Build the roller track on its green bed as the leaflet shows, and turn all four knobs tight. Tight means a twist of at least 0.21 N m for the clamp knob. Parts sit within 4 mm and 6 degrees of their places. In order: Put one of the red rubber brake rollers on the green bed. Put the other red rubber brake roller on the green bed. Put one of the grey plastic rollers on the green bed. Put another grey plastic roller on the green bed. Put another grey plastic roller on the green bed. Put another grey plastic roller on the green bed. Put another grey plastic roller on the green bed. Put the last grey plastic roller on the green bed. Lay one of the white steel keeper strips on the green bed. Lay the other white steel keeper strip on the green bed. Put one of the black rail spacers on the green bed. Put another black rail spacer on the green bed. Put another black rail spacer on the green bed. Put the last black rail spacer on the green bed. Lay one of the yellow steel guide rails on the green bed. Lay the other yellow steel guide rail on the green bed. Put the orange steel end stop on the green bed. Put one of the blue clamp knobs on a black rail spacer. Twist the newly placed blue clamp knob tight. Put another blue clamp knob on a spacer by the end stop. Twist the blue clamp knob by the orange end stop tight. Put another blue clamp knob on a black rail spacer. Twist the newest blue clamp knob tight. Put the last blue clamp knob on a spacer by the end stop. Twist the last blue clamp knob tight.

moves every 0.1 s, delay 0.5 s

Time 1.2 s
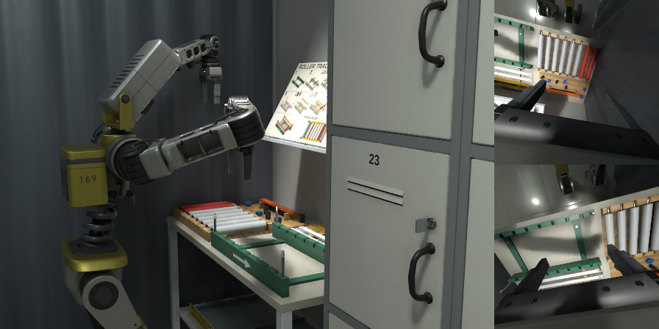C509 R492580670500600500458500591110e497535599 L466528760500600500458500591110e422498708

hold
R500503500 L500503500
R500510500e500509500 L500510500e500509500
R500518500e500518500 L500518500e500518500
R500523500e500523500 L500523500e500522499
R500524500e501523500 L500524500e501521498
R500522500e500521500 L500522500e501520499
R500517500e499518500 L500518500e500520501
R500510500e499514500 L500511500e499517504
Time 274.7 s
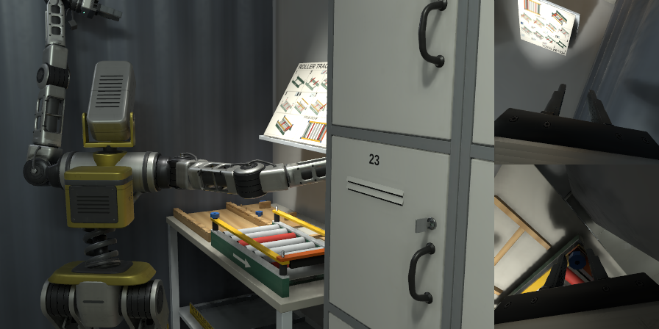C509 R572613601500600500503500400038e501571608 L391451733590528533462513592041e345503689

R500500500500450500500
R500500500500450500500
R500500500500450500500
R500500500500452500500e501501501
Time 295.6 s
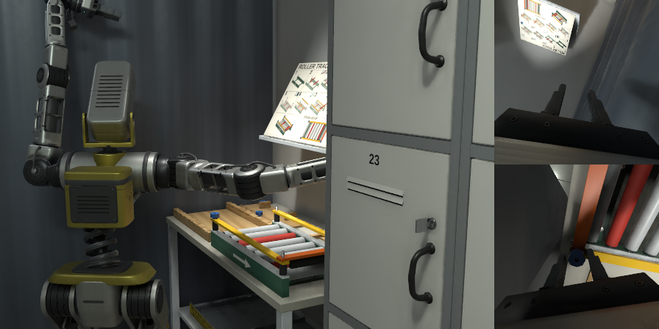C509 R572613601500600500416500555038e502573608 L391451733590528533462513592041e345503689

R500500500500446500500e500501500
R500500500500446500500
R500500500500445500500
R500500499500445500500
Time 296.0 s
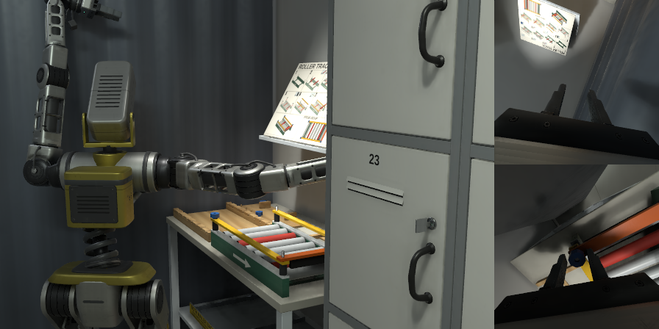C509 R572613601500600500406500466038e501572608 L391451733590528533462513592041e345503689

R500500500500446500500
R500500500500446500500e500501500
R500500500500445500500
R500500500500445500500
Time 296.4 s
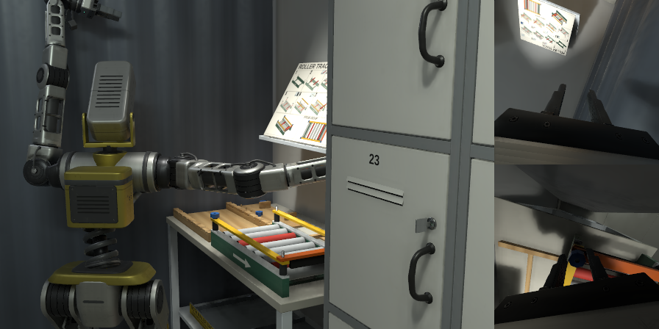C509 R572613601500600500462500408038e501571608 L391451733590528533462513592041e345503689

R500499500500446500500
R500500500501446500500
R500500500500445500500e500501500
R500500500500445500500 Le501500499
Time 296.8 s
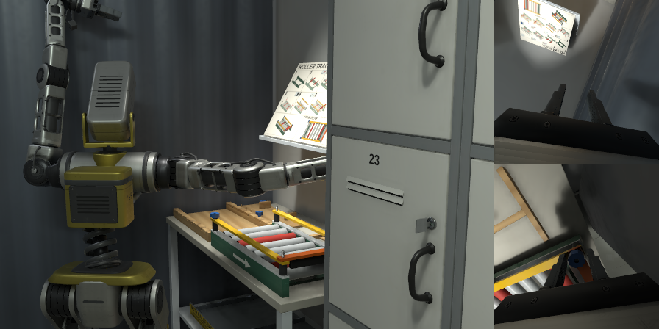C509 R572613601500600500542500409038e501571608 L391451733590528533462513592041e345503689

R500500500500446500500
R500500500500446500500
R500500500500445500500
R500500500500445500500
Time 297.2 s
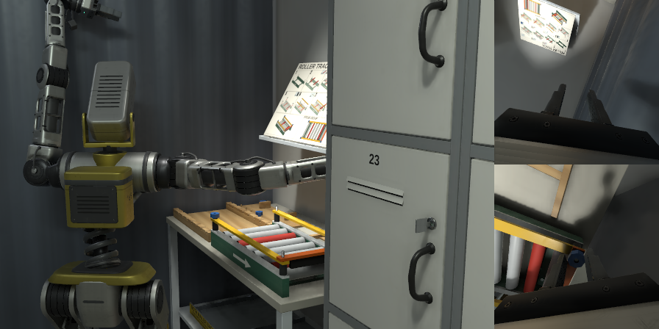C509 R572613601500600500595500469038e501570608 L391451733590528533462513592041e345503689

R500500500500454500500e500502500
R500500500500469500500
R500500500500483500500
hold
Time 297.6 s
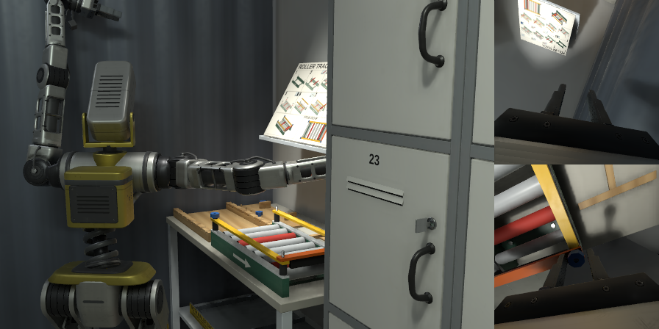C509 R572613601500600500587500549038e501569608 L391451733590528533462513592041e345503689

R500500500
hold
R500500500500500500481
hold
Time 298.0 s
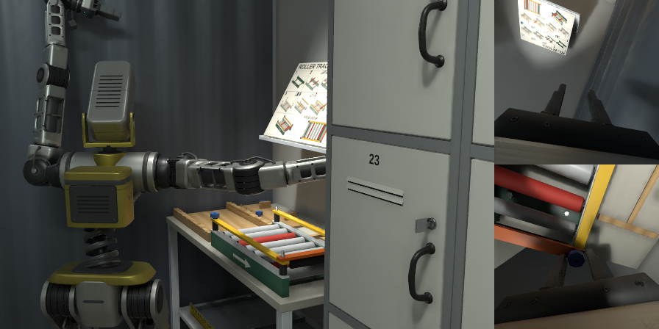C509 R572613601500600500554500584038e501570608 L391451733590528533462513592041e345503689

hold
hold
R500500501500512500500
R500500501500534500500
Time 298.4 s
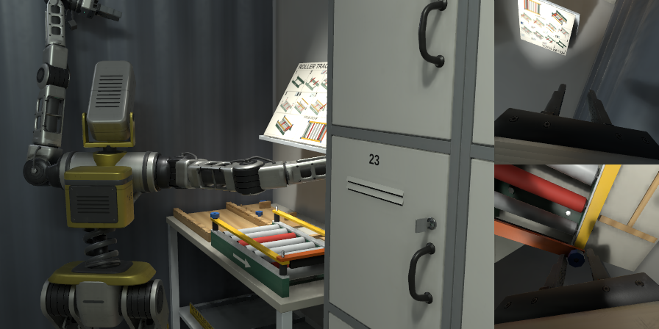C509 R572613601500600500552500586027e501569608 L391451733590528533462513592041e345503688

R500500501500550500500
R500500501500554500500e500502500
R500500501500554500500
R501500501500554500500
R501500501500555500500
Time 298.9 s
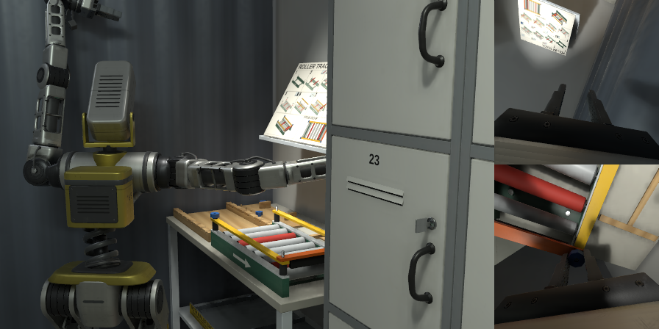C509 R572613601500600500563500577027e501569607 L391451733590528533462513592041e345503688

R501500501500555500500e501503501
R501500501500554500500
R501500501500554500500
R501499501500555500500
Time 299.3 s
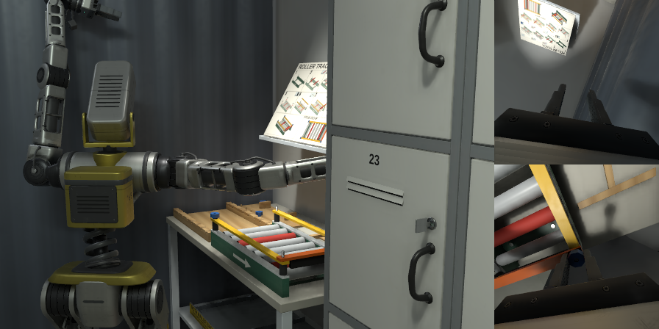C509 R572613601500600500600500507027e501570608 L391451733590528533462513592041e345503688

R501499501500555500500e501503501
R501499501500554500500 Le498501501
R501499501500554500500
R501499500500555499500
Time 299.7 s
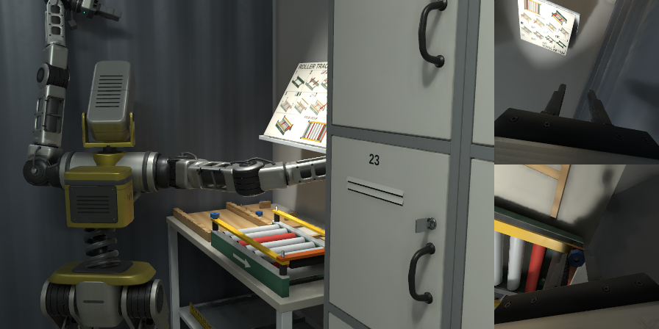C509 R571613601500600500573500432027e501570608 L391451733590528533462513592041e346503688

R501499500500555499500
R501499500500555500500
R501499500500555500500
R501499500500554500500e501504501
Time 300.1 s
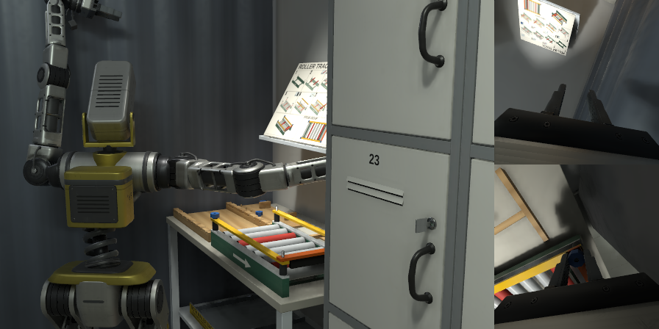C509 R571613601499600500499500400027e501571608 L391451733590528533462513592041e345503689

R501499500500554500500
R501499500499555500500
R501499500499555500500
R501499500500555500500
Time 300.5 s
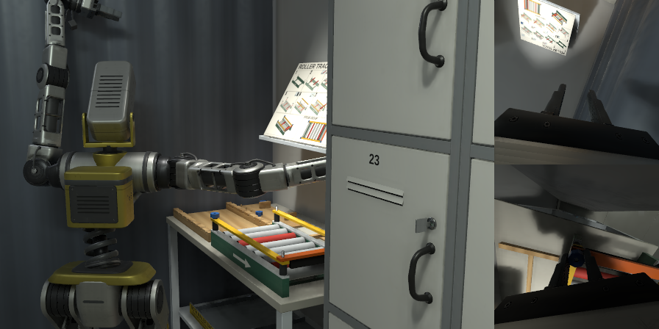C509 R571613601500600500426500433027e501571608 L391451733590528533462513592041e345503689

R501499500500554500500e502504501
R501499500500554500500
R501499500500555500500
R500499500500546500500
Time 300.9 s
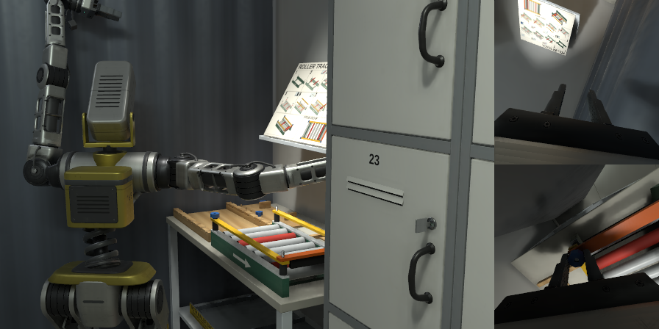C509 R572613601500600500400500509027e501572608 L391451733590528533462513592041e345503689

R500499500500531500500
R500499500500517500500
R500499500500507500500
hold
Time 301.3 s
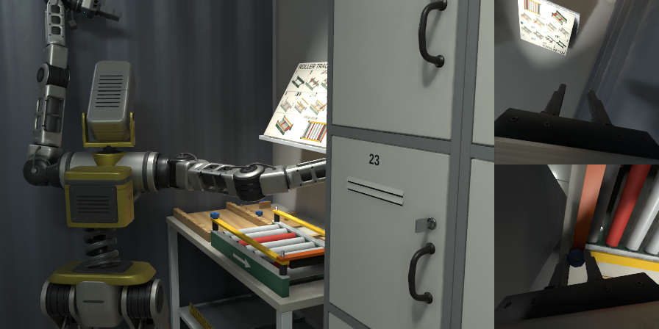C509 R572613601500600500439500579027e502574608 L391451733590528533462513592041e346503688

hold
R500499500500500500511
hold
hold
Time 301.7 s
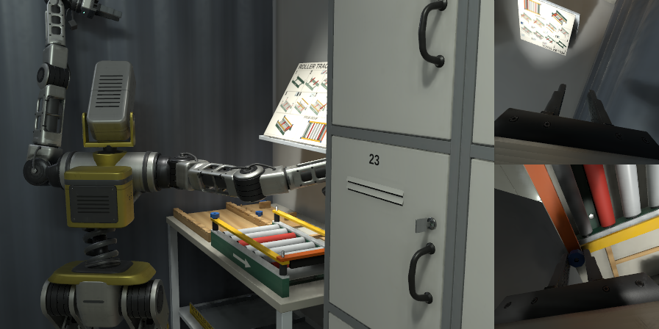C509 R572613601500600500475500597027e501574608 L391451733590528533462513592041e346503688

R500500500
R500500500500496500500
R500500500500477500500
R500500500500456500500e501500501
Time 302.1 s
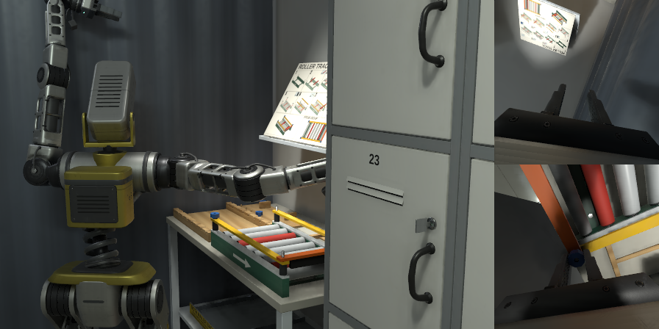C509 R572613601500600500476500597038e502574608 L391451733590528533462513592041e346503688

R500500499500447500500
R500500500500445500500
R500500500499445500500
R500500500500445500500
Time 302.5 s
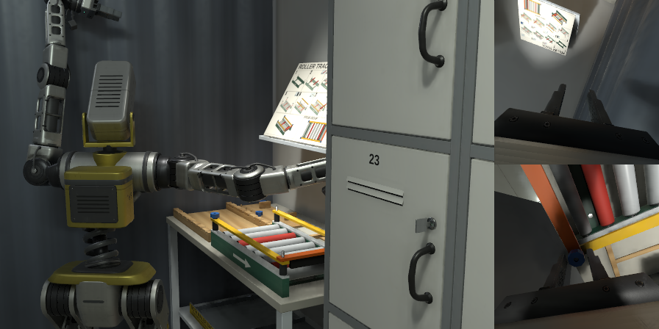C509 R572613601500600500474500597038e502574608 L391451733590528533462513592041e346503688

R500500500500445500500e500500500
R500500500500445500500
R500500500500445500500
R500500500500445500500
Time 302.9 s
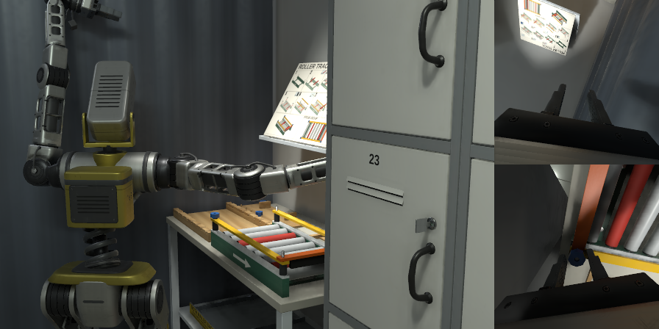C509 R572613601500600500416500554038e502573608 L391451733590528533462513592041e345503688

R500500500500445500500
R500500500500445500500e500501500
R500500500500445500500
R500500500500445500500
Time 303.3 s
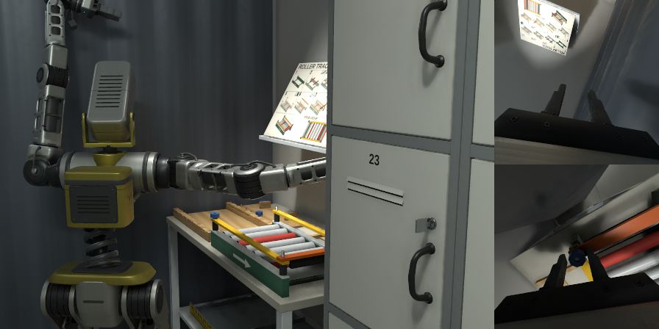C509 R572613601500600500407500464038e501571608 L391451733590528533462513592041e345503689

R500499500500445500500
R500500500500445500500
R500500500501445500500e500501500
R500500500500445500500
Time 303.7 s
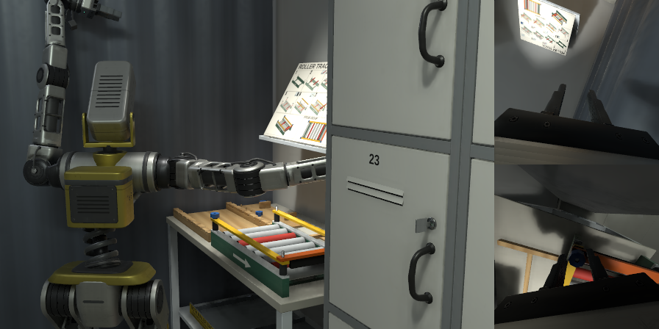C509 R572613601500600500463500407038e501571608 L391451733590528533462513592041e345503689

R500500500500445500500
R500500500500445500500
R500500500500445500500
R500500500500448500500e500502500
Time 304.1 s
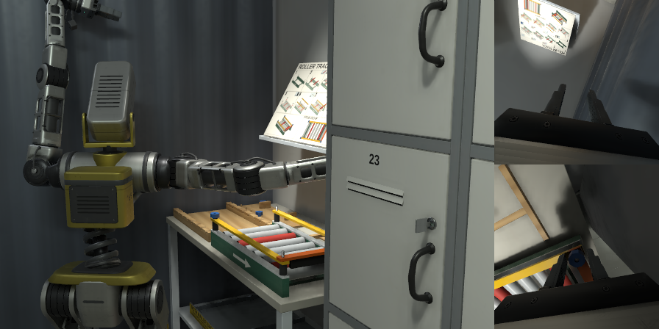C509 R572613601500600500535500406038e501570608 L391451733590528533462513592041e345503689

R500500500500461500500
R500500500500476500500
R500500500500489500500
hold
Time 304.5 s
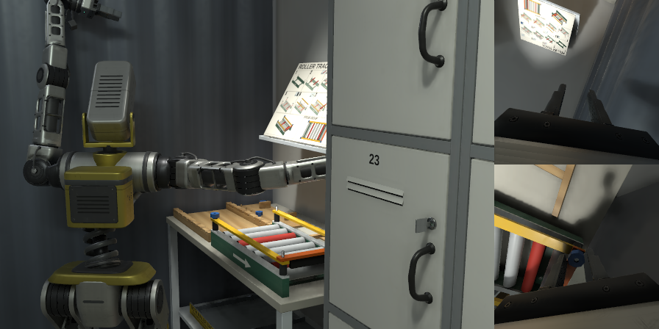C509 R572613601500600500593500463038e501570608 L391451733590528533462513592041e345503689

hold
R500500500500500500481
hold
hold
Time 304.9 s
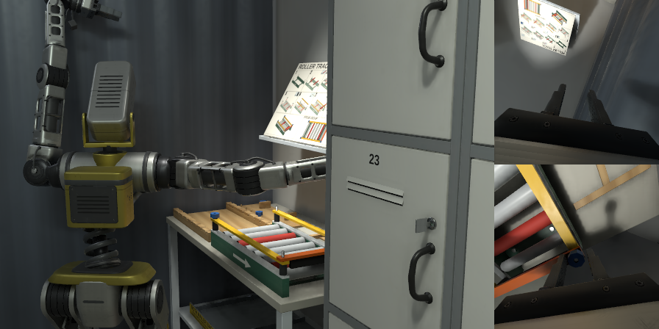C509 R572613601500600500598500521038e501570608 L391451733590528533462513592041e345503689

hold
R501500500500504500500
R501500500500521500490
R501500500500539500500
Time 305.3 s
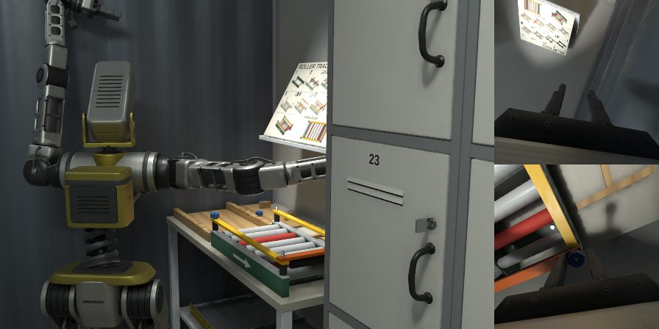C509 R572613601500600500597500524027e501570608 L391451733590528533462513592041e345503689

R501500500500548500500
R501500500500551500500e502503501
R501500500500551500500
R501500500500551500500
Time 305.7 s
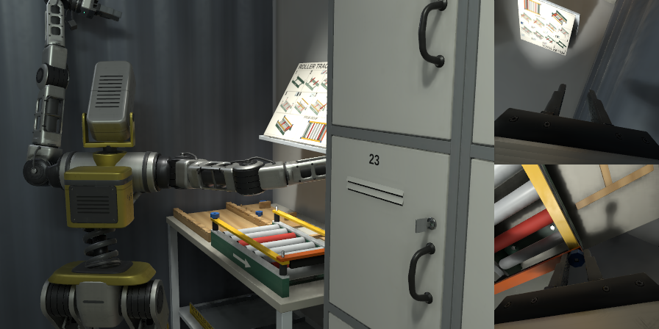C509 R572613601500600500599500511027e501570608 L391451733590528533462513592041e345503689

R501500500500550500500
R501500500500550500500
R501500500500551500500
R501499500500551500500e501503501
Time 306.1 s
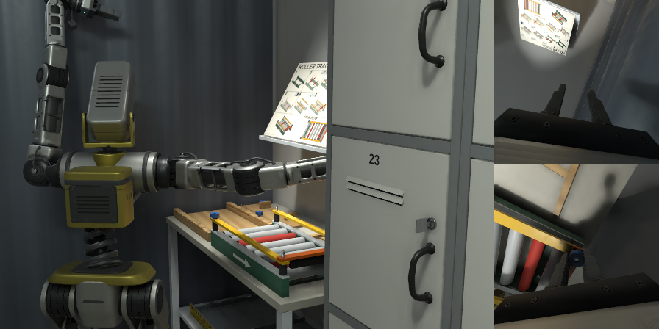C509 R572613601500600500586500449027e501570608 L391451733590528533462513592041e345503689

R501499500500551500500
R501499500500551500500
R501499500500550500500
R501499500500550500500
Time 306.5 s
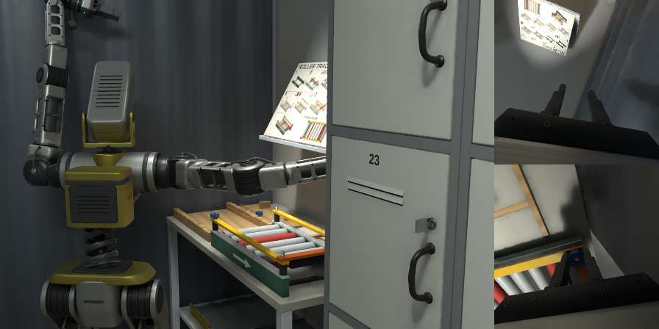C509 R572613601500600500519500402027e501570608 L391451733590528533462513592041e345503689

R501499500500551500500e501504501
R501499500500551500500
R501499501500551500500
R501499501500550500500
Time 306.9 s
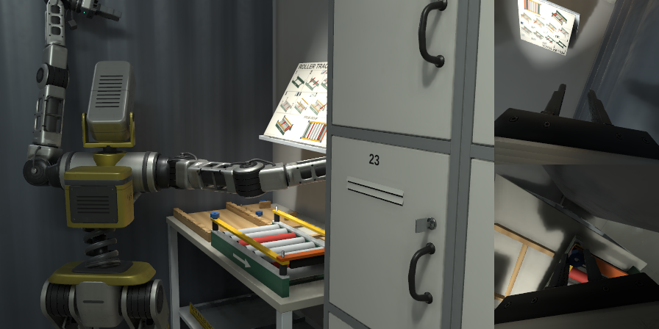C509 R572613601500600500446500416027e501571608 L391451733590528533462513592041e345503689

R501499501500550500500
R501499500500548500500
R501499500500537500500e502503502
R501499501500524500500
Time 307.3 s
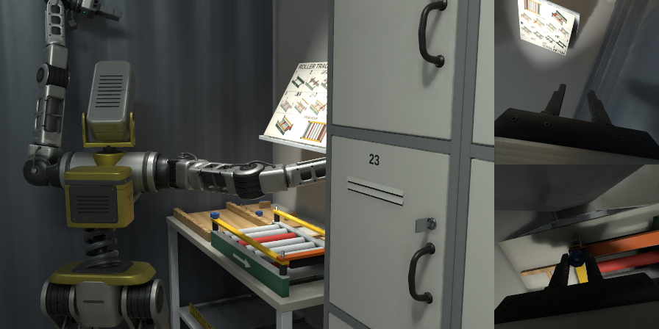C509 R572613601500600500406500467027e501572608 L391451733590528533462513592041e345503688

R501499501500513500500
hold
hold
R501499500500501500511
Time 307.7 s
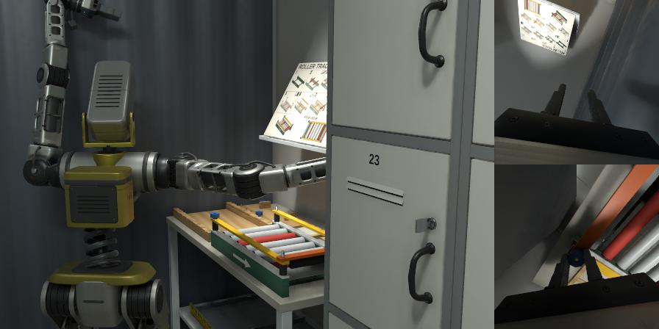C509 R572613601500600500408500540027e501573608 L391451733590528533462513592041e345503689

hold
hold
hold
R500498500
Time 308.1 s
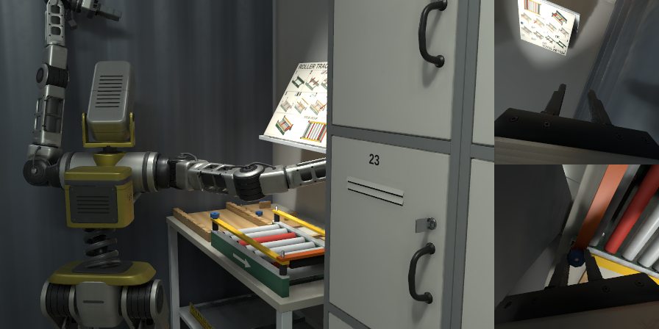C509 R572613601500600500413500549027e501573608 L391451733590528533462513592041e345503689

R500489501500499500500
R499479502500495500500
R496473509500483500500
R491473519500470500500
R484478531500464500500
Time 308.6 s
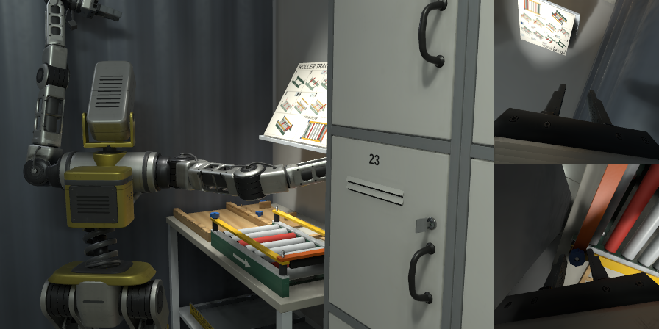C509 R572613601500600500413500550038e502573608 L391451733590528533462513592041e345503689

R478484540500462500500e485494487
R474490544500465500500e484491487
R472494546500469500500e486491490
R472498547501472501500
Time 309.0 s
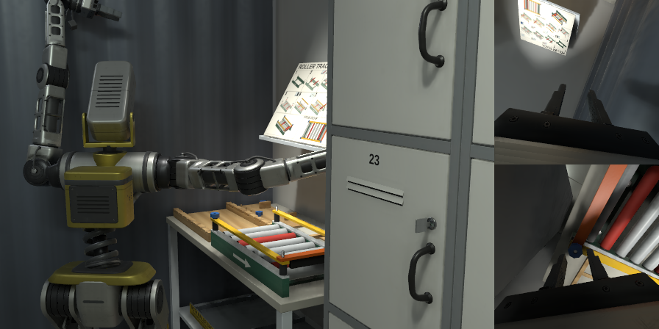C509 R571604604500600500406500533038e501567608 L391451733590528533462513592041e345503689

R472500547501474501500
R472501546501476501500
R472502546500476501500
R472504547501476500500
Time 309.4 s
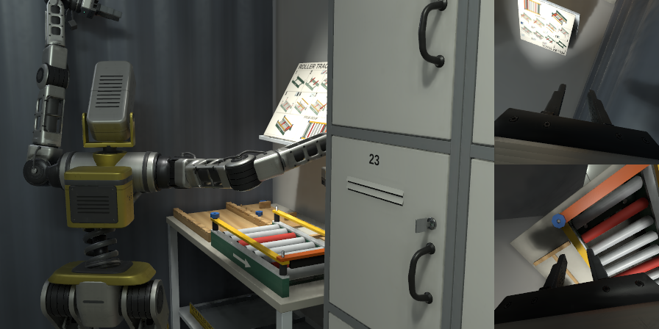C509 R561597621501600499402500479038e494564603 L391451733590528533462513592041e345503689

R473505547501477500500
R473506546501477501500e510494509
R473507547500477501500
R473509546500477500500
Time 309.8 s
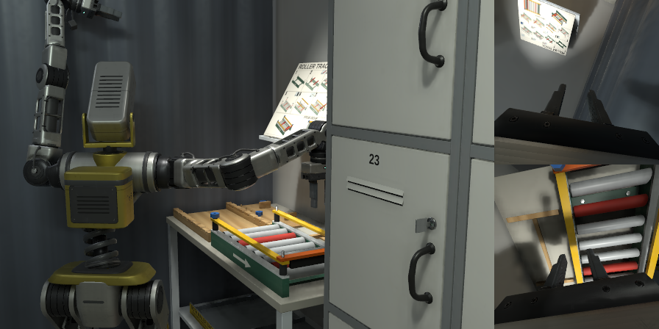C509 R550597639500600500415500447038e493565602 L391451733590528533462513592041e344503689

R473511546501477500500
R474512546501476501500e519494522
R475514545500475501500e521493526 Le500500501
R475516545500475500500e523500529
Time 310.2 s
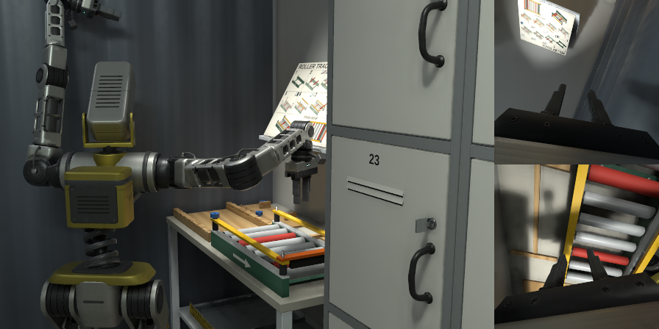C509 R538599659500600500440500420038e496564604 L391451733590528533462513592041e345503689

R477518545501475500500e524506534
R478520544501474500500e523508538
R480521544500472500500e522511542
R482522545500471500500
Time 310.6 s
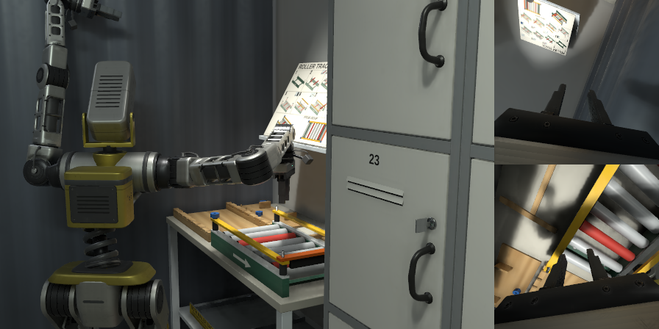C509 R527604680500600500472500404038e504562613 L391451733590528533462513592041e345503689

R484523546501470501500
R487522547501469501500
R490520548500468500500
R493517550500467499500
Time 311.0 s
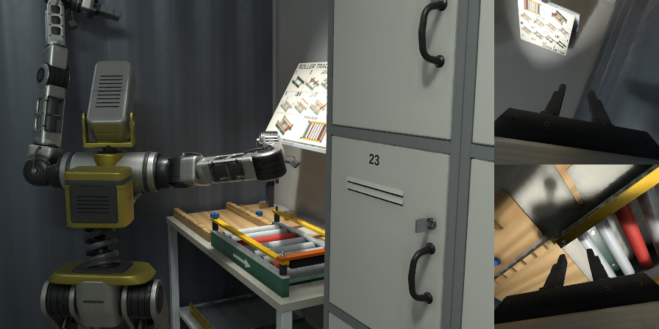C509 R517611700500600500511500401038e515564628 L391451733590528533462513592041e345503689

R496513551501466500500
R499510552501465500500e495516550
R501507553501465500500e491512550
R504503552501466500500
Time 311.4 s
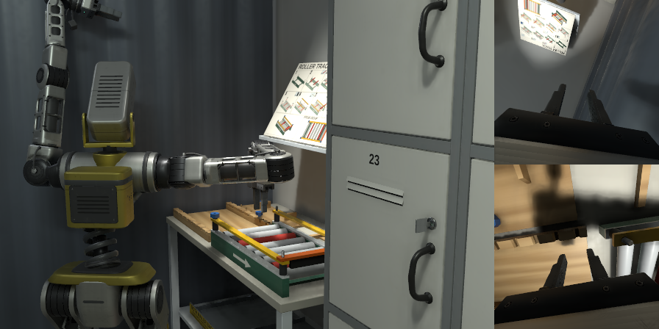C509 R509622723499600500559500419038e524573655 L391451733590528533462513592041e345503689

R505501549501468499500
R505500539501475499500
R504499527501482500500
R504501513501491500500
